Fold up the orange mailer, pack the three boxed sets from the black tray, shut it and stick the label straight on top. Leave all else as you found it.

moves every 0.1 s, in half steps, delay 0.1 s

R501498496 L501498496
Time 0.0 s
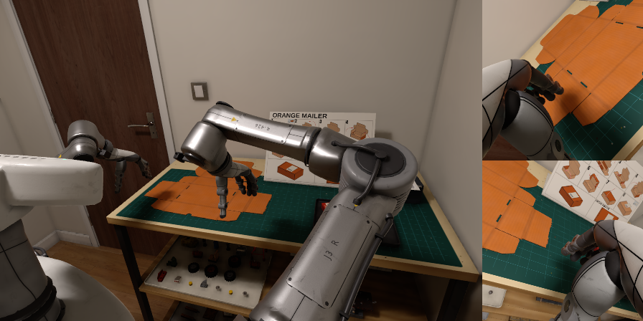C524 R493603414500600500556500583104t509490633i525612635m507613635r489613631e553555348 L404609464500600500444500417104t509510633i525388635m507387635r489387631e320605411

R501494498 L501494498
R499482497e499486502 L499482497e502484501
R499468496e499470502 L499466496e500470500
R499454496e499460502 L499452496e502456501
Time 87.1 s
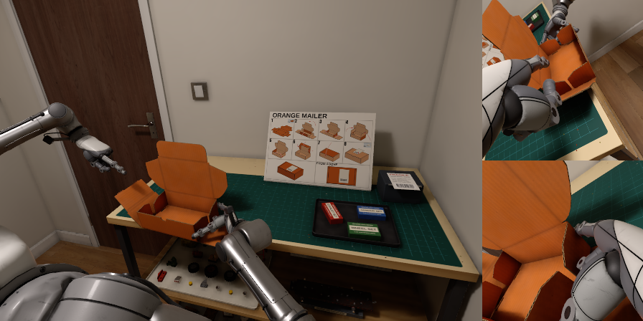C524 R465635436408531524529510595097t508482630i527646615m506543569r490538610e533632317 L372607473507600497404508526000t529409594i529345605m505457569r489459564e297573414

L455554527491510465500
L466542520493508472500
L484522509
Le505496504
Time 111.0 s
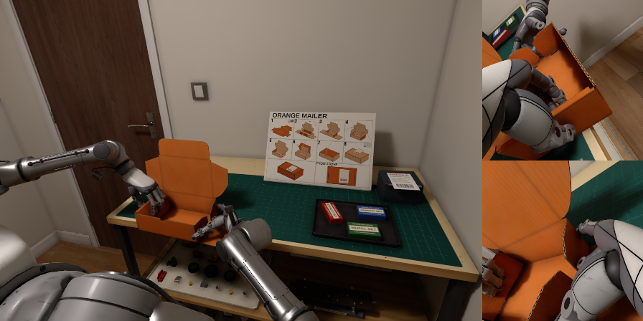C524 R464635436407531522527512596099t508480628i523647613m506543569r489540608e534630317 L414632454501600500406501535017t518455632i525422635m507421634r488421631e315580423

L503496497498500495500t504467481i498521494r500505500
Lt503467482
Lt503467481
L505500498t503467482
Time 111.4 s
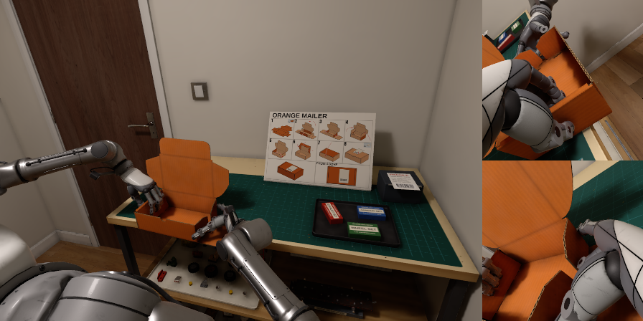C524 R464635436407530522527512596099t508480628i523647613m506543569r489540608e534630317 L413631454504600499406504534015t518454632i524424635m507423634r488423631e314581422

Lt503467482i499519495r501502500
Lt503468482r501501500
Lt503468482
Lt503469482
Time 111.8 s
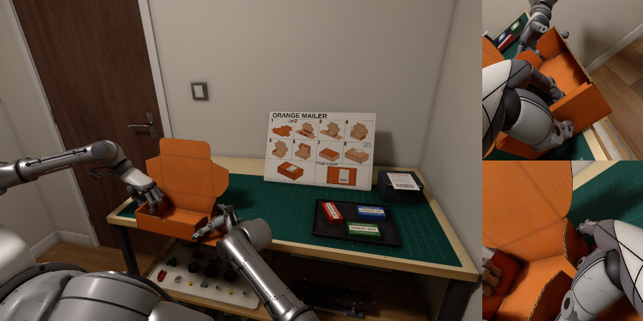C524 R464635436407531522527512596099t508480628i523647613m506543569r489539608e534630317 L413631455504600499406504535013t518453632i525424635m507423634r489424631e314581422

Lt502469482
Lt502469482i498517495
Lt502469482
Lt502469483
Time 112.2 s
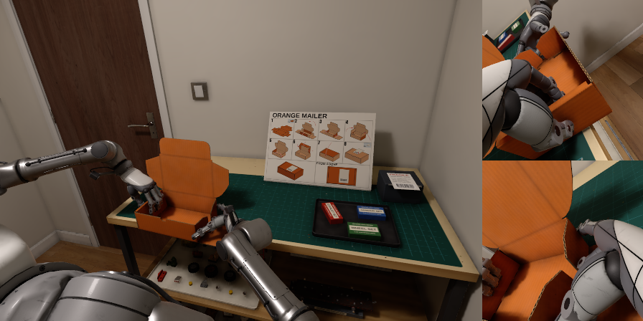C524 R464635436407531522527512596099t508480628i523647613m506543569r489539608e534630317 L413631455504600499406504534012t518453632i525425635m507424633r489424631e314581422

Lt502469483
Lt502470483
Lt502470483
Lt502470483
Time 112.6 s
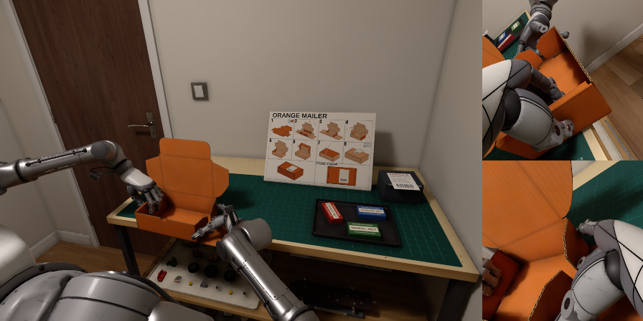C524 R464635436407531522527512596099t508480628i523647613m506543569r489539608e534630317 L413631455504600499406504534011t518452632i525425635m507424633r489424631e314581422

Lt502470483
Lt501470483
Lt501470483
Lt501470483
Lt501471483
Lt501468482i498519494m500506498r500507498
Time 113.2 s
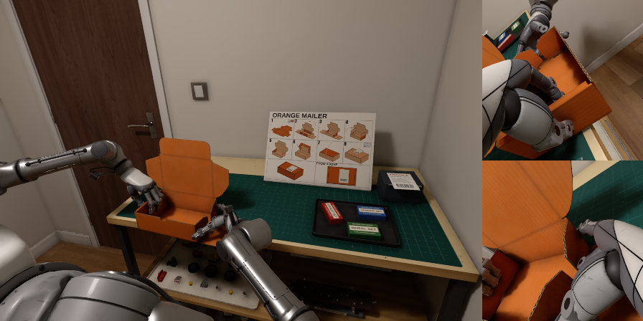C524 R464635436407531522527512596099t508480628i523647613m506543569r489539608e534630317 L413631455504600499406504534011t518452632i525426635m507424633r489424631e314581422

Lt501468483
Lt501468483
Lt501468482i498515495m499503499
Lt501469483i499513496m499503500r500502500
